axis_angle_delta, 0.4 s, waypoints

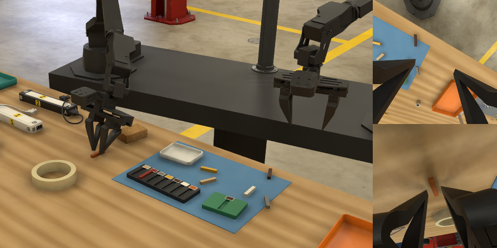R 515 -194 19, 39 -10 -92, 26 97 1, 24. L 426 287 156, 1 2 -100, -5 100 2, 66. Camera 1523 501 657, -82 -37 -43, -43 90 3

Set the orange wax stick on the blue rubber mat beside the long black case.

right position: 0.0 0.0 -0.2; gripper: 0.2
left position: 0.0 0.0 0.0; rotation: 0.41 -0.83 -0.38 0.1
